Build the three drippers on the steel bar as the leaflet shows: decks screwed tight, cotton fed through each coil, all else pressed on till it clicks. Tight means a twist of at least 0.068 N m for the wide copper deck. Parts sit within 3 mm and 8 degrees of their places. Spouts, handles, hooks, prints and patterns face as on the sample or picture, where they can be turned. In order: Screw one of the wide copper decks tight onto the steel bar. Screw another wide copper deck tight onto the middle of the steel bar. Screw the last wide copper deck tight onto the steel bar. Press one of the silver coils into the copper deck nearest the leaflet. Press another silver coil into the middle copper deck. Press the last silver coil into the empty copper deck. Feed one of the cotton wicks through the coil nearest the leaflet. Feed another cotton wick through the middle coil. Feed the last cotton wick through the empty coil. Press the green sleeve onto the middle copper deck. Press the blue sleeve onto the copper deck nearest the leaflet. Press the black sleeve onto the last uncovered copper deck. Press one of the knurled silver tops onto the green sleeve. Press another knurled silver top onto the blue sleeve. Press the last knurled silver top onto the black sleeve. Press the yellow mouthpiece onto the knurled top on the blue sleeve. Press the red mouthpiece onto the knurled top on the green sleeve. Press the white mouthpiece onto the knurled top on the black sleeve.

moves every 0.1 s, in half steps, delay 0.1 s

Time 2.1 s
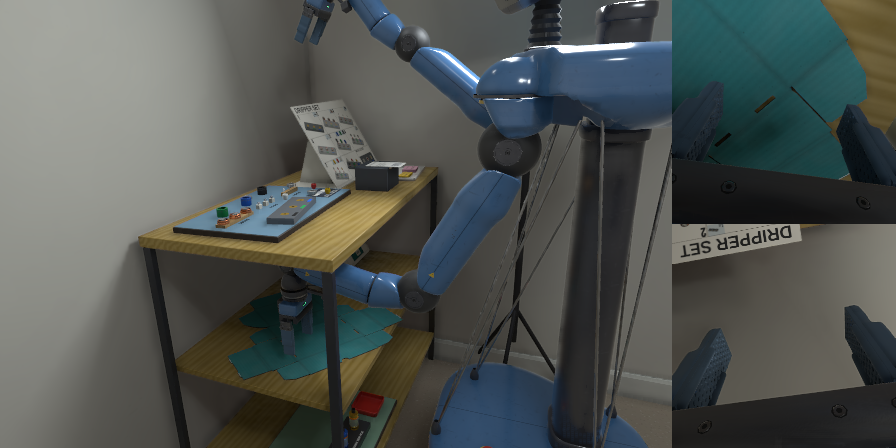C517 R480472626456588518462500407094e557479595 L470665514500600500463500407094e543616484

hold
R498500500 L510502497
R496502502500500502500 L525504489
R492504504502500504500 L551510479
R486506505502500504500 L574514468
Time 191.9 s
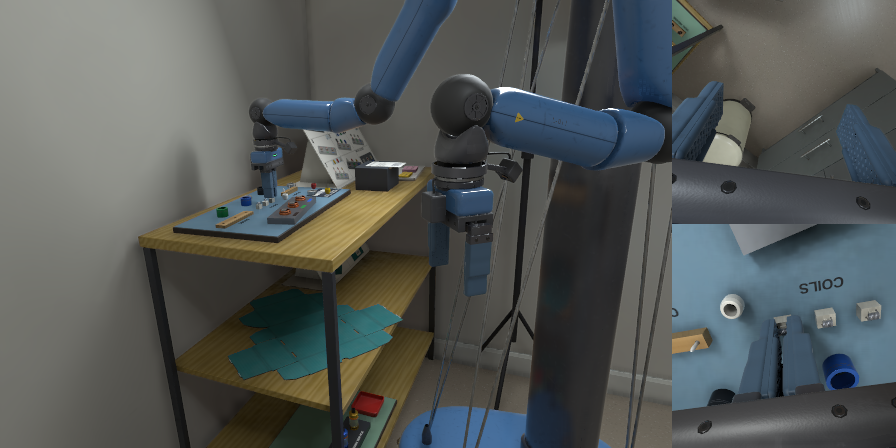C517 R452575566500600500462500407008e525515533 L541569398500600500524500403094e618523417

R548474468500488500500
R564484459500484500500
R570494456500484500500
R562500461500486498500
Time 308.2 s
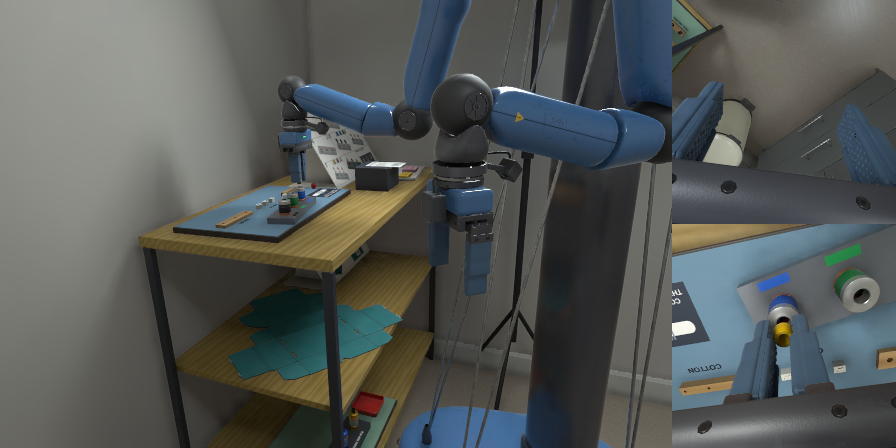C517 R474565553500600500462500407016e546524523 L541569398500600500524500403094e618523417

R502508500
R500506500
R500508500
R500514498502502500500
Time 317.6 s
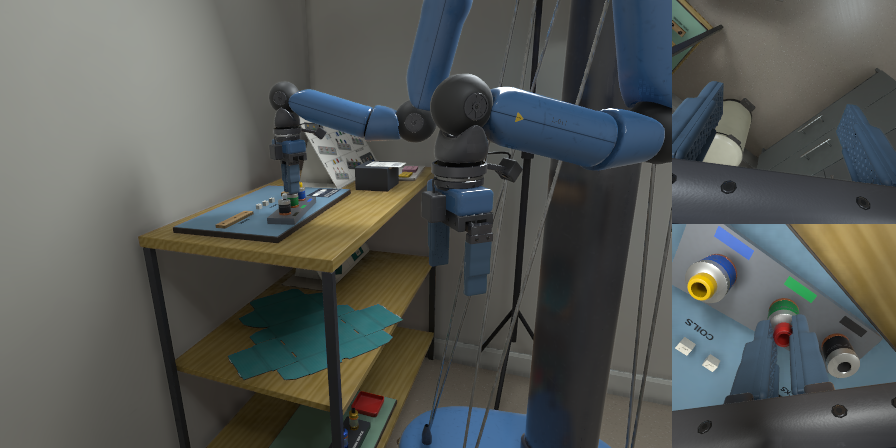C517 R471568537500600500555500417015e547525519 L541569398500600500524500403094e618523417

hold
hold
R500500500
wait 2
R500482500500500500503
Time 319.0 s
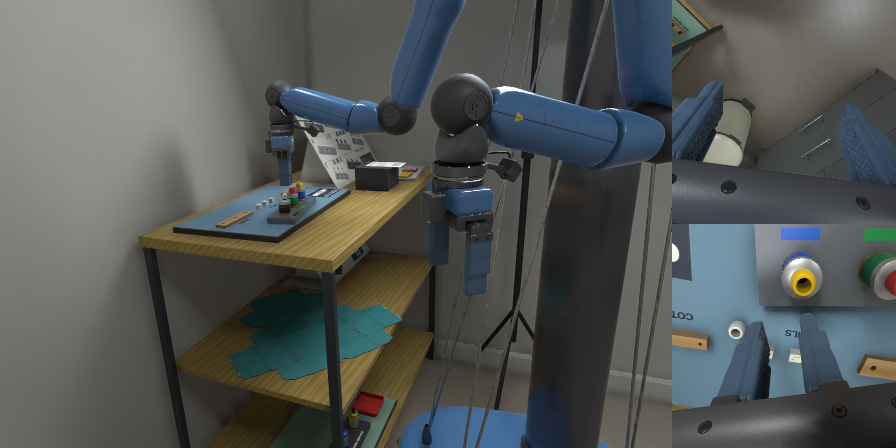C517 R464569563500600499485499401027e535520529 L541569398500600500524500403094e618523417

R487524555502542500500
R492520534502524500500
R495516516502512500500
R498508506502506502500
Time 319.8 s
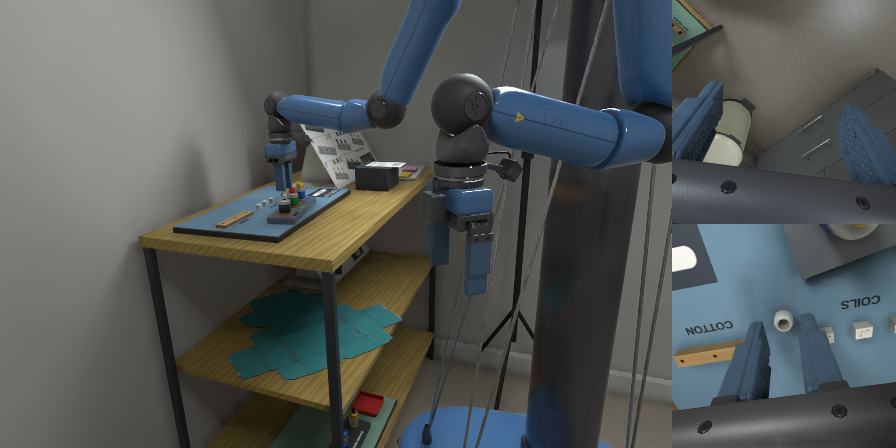C517 R461574572500600500462500407027e531518533 L541569398500600500524500403094e618523417

hold
R502512500
R502526500
R502526498
R500518500
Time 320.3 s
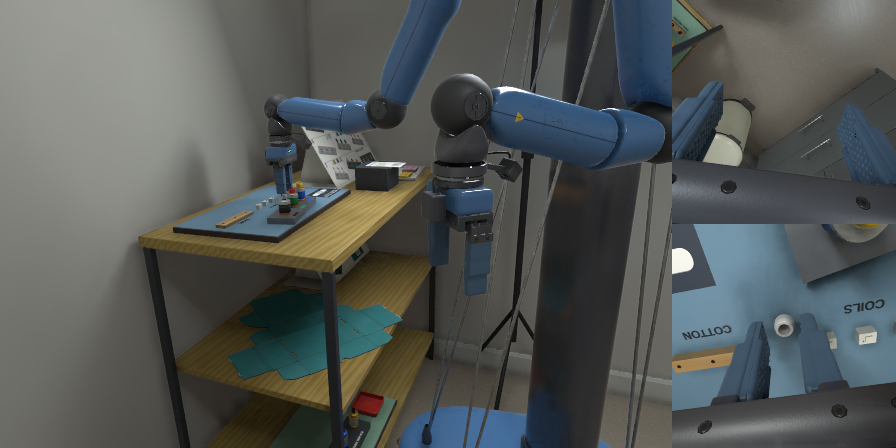C517 R462578572500600500462500407027e532518533 L541569398500600500524500403094e618523417

R500510500
R500504500
hold
R500500500
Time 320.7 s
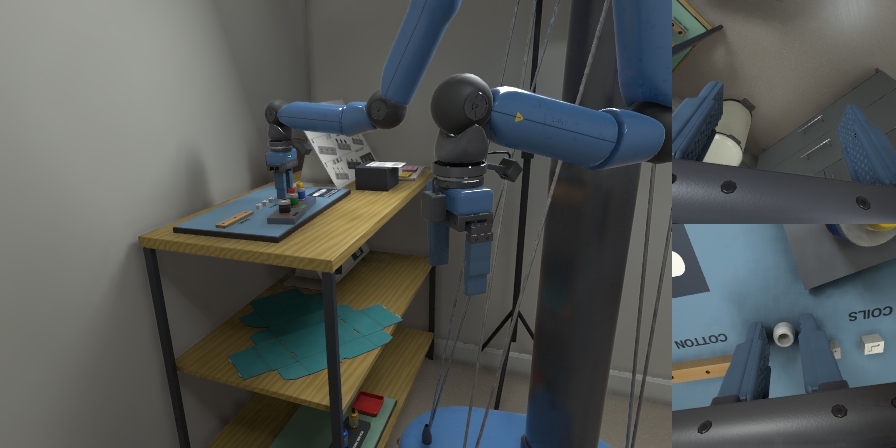C517 R462580572500600500462500407027e532518533 L541569398500600500524500403094e618523417

R500500500500500500473
hold
hold
hold
hold
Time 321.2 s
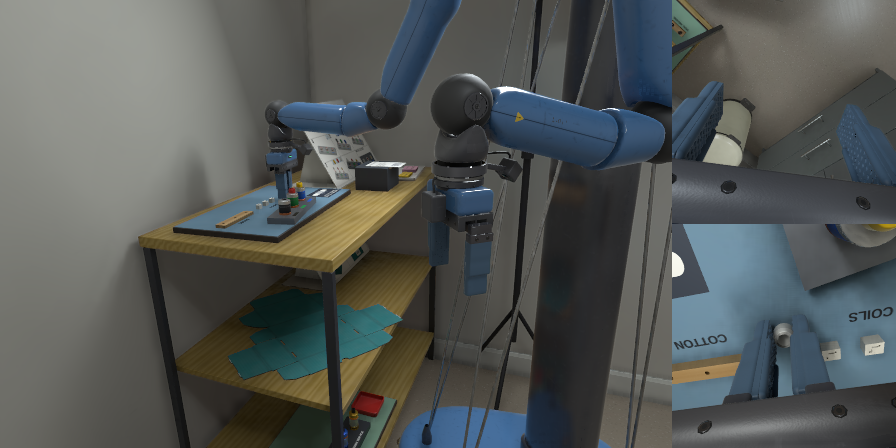C517 R461580572500600500462500407015e532518533 L541569398500600500524500403094e618523417

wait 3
R500492500
R500484498
R501466484
R504452466
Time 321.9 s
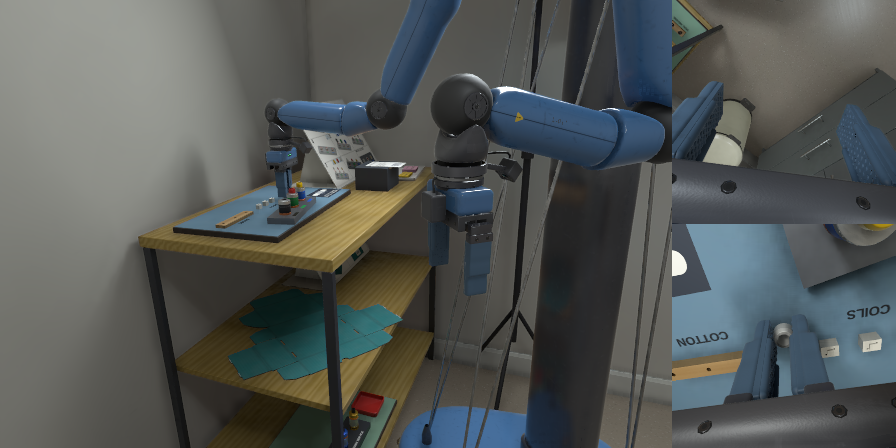C517 R462577571500600500462500407015e532519533 L541569398500600500524500403094e618523417

R507452440
R508462418
R509468406
R509470402
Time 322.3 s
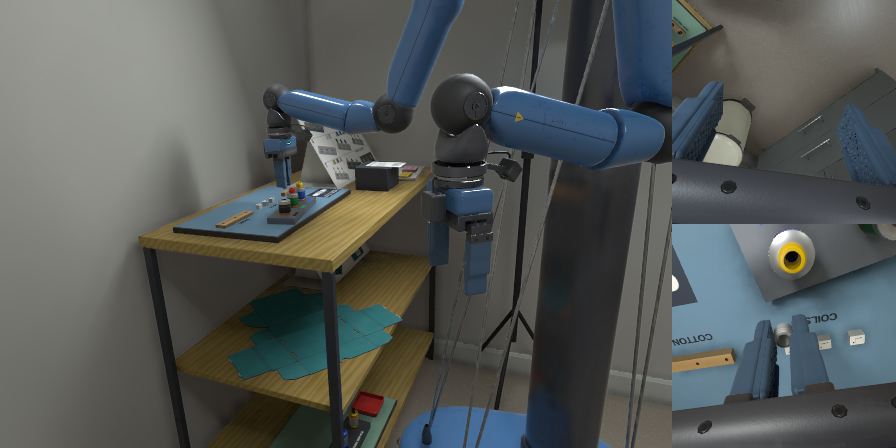C517 R463568557500600501462501407015e537522526 L541569398500600500524500403094e618523417

R511472400
R511472400
R509474404498500500500
R509482410498500502500
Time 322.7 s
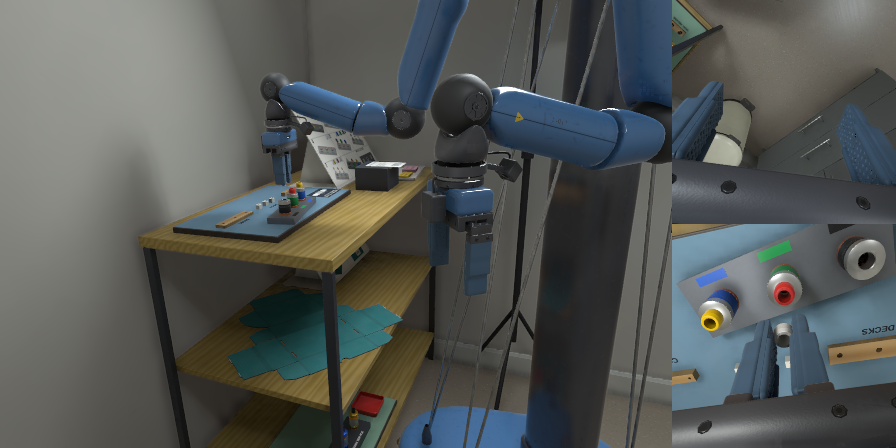C517 R465562538500600501462501407015e541523520 L541569398500600500524500403094e618523417

R506502428498500500500
R505520448
R503522472
R501518490
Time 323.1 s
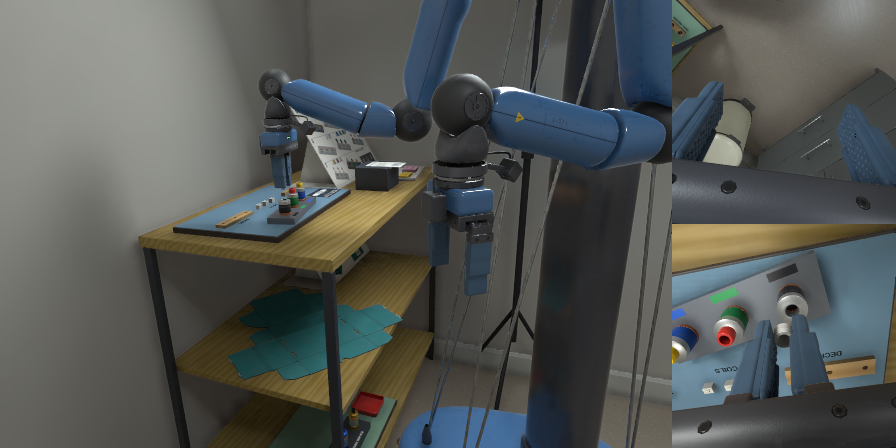C517 R467562521500600500462500407015e545524516 L541569398500600500524500403094e618523417

R500512500
hold
R500500500
hold
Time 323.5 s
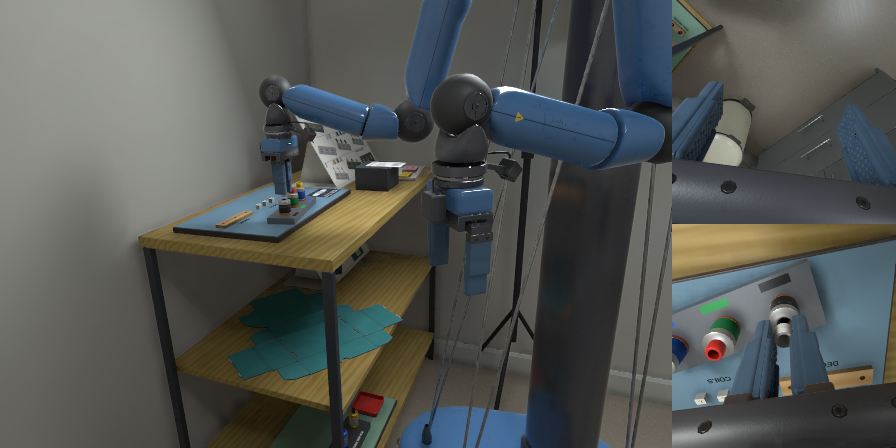C517 R467564521500600500462500407015e545525516 L541569398500600500524500403094e618523417

hold
R500500500
hold
R500506500
R500510500
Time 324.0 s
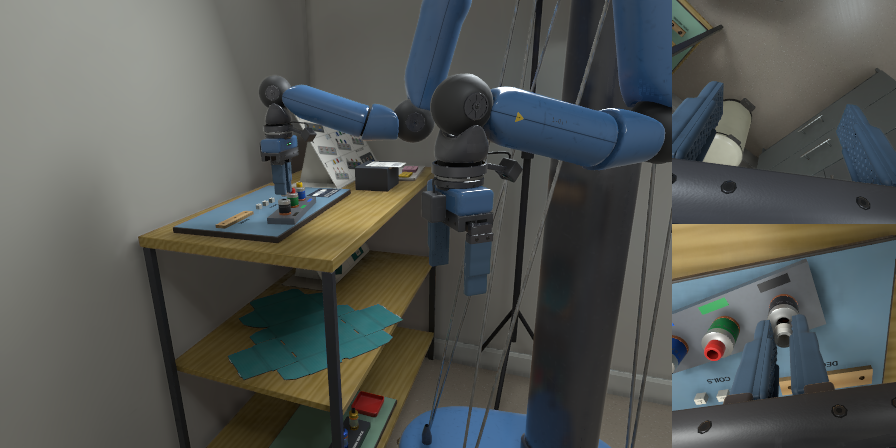C517 R467565520500600500462500407015e545525516 L541569398500600500524500403094e618523417

R500508500
R500506500
R502508500
R502510500
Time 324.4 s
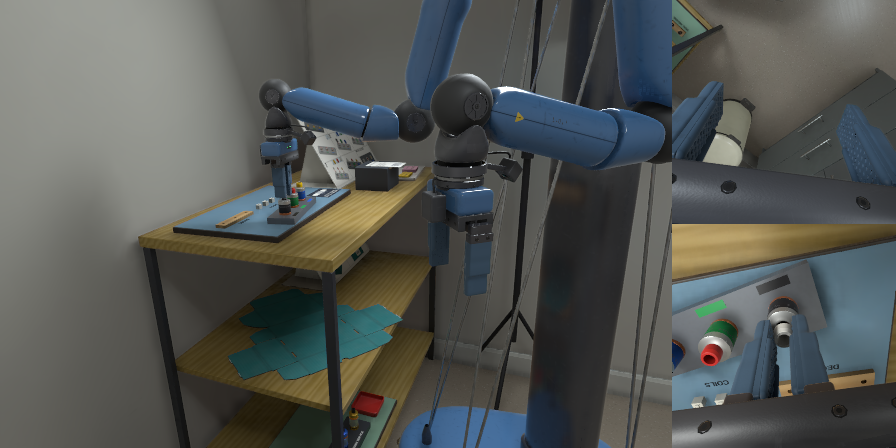C517 R467567520500600500462500407015e545525516 L541569398500600500524500403094e618523417

R500514500500502500500
R500516500500506500500
R502516500
R502518500
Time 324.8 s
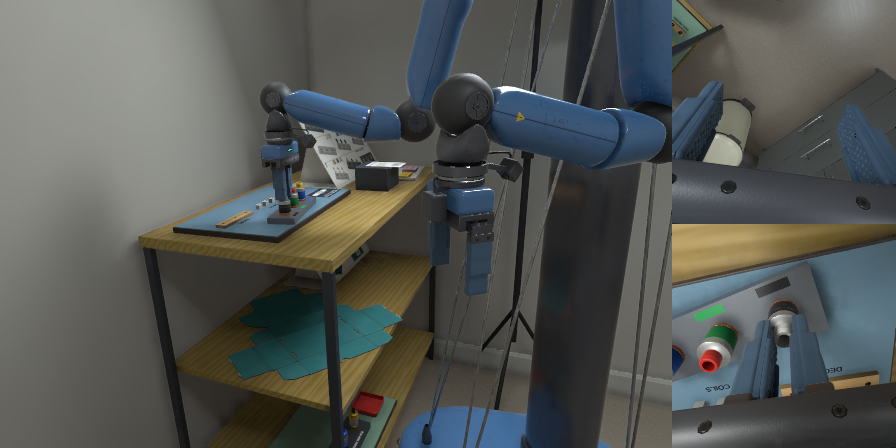C517 R467568521499600500460500408015e546525516 L541569398500600500524500403094e618523417

hold
hold
R500510500
R500504500500500498510
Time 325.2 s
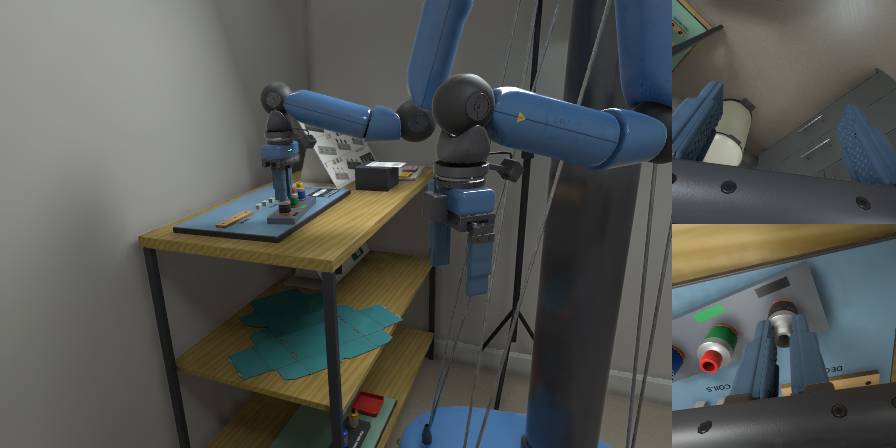C517 R467568520499600500460500408015e546525516 L541569398500600500524500403094e618523417

R500504500500500498509
hold
hold
hold
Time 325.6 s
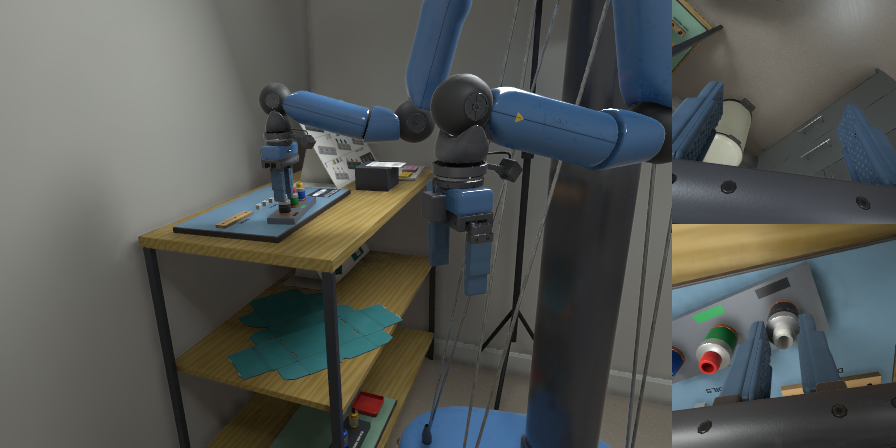C517 R467569520500600500460500408025e546525516 L541569398500600500524500403094e618523417

hold
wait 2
R500480500
R500460502500500502536
R502446506500500506500
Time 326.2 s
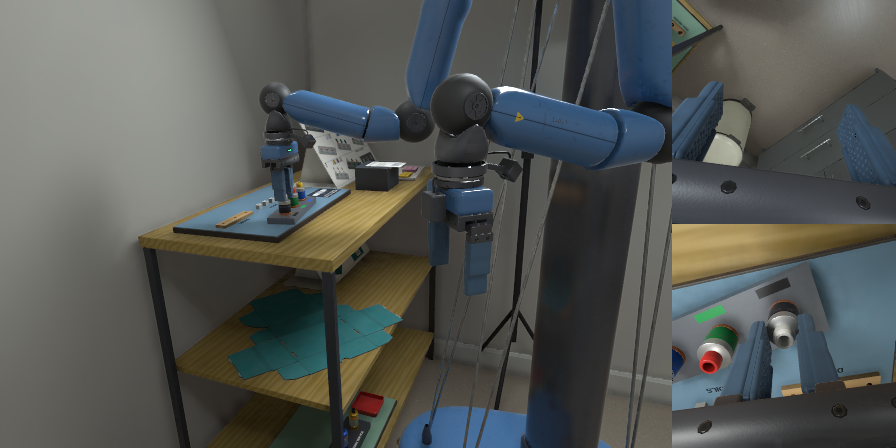C517 R467565521500600500460500408024e545525516 L541569398500600500524500403094e618523417

R507440516501500510500
R514440535503498516500
R521444549505496520500
R521454553505496518500
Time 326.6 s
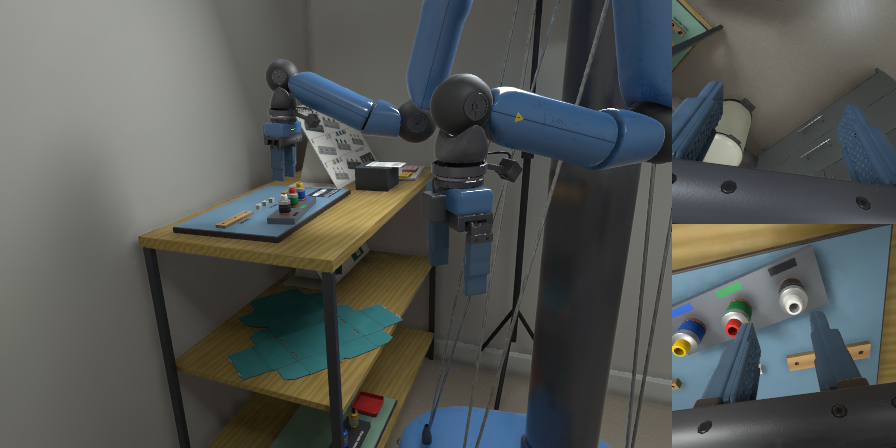C517 R469553526490599501461497408057e550525517 L541569398500600500524500403094e618523417

R517468549505498512500
R512484535
R507496518
R502500508
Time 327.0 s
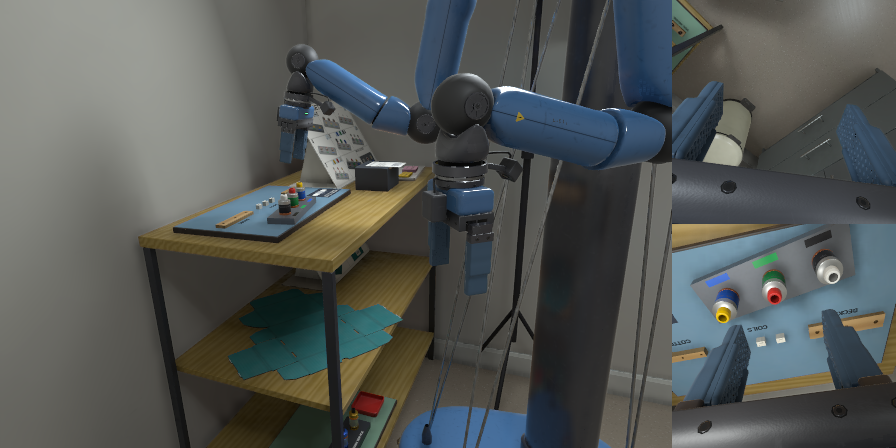C517 R473547535482598504463497407060e553526518 L541569398500600500524500403094e618523417

R502500504
hold
hold
hold
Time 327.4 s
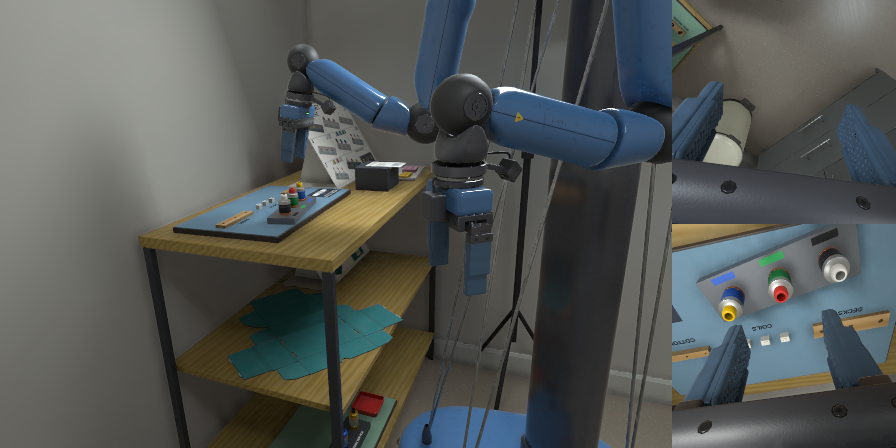C517 R473547536482598504463497407060e553526518 L541569398500600500524500403094e618523417

hold
hold
R498500500500500502500
hold
R502498500
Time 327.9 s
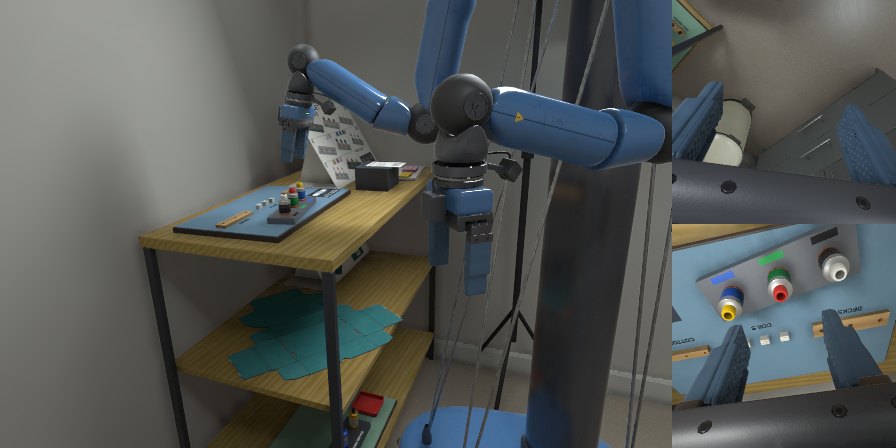C517 R473547536481598504463497407060e553526518 L541569398500600500524500403094e618523417

hold
hold
hold
hold
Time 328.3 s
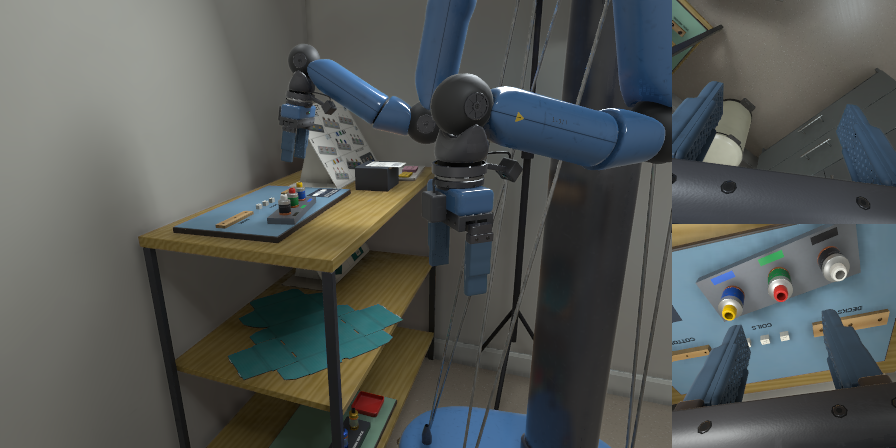C517 R473547536481598504463497407060e553526518 L541569398500600500524500403094e618523417

hold
R500500500
hold
hold
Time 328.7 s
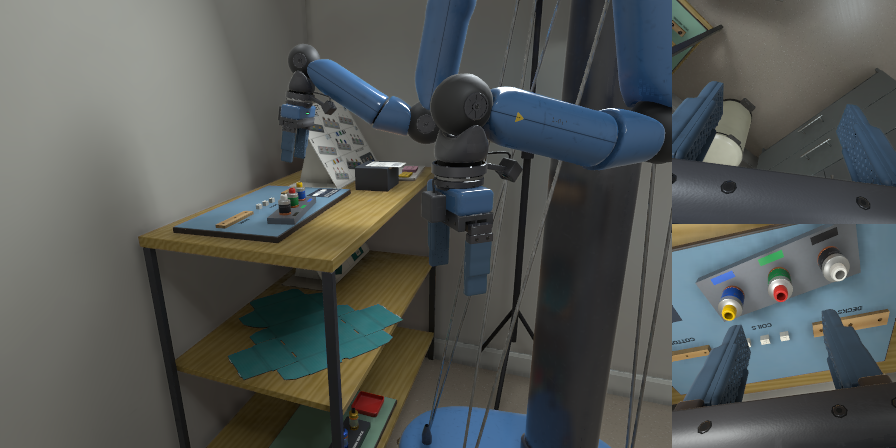C517 R473547536481598504463497407060e553526518 L541569398500600500524500403094e618523417

done
